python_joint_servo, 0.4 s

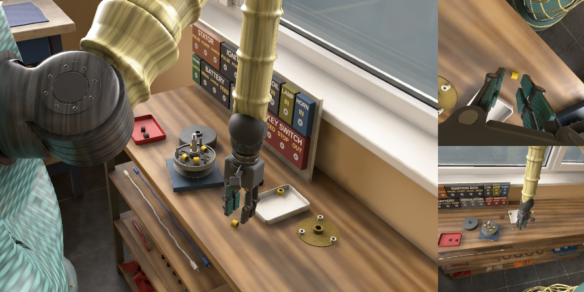R joints 125 29 -19 126 -9 3 10, 444 -475 53, -2 3 -100, 58 81 1, 34. Torso joints 770. Base. Camera -564 -397 898, 84 -2 -55, -1 -100 2
arm.servo_j([2.184, 0.512, -0.331, 2.191, -0.150, 0.059, 0.171])
arm.gripper.move(0.034)
torso.move(0.770)
base.move(0.000, 0.000, 0.000)

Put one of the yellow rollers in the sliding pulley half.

arm.servo_j([2.176, 0.489, -0.332, 2.205, -0.158, 0.100, 0.161])
base.move(0.000, 0.000, 0.001)
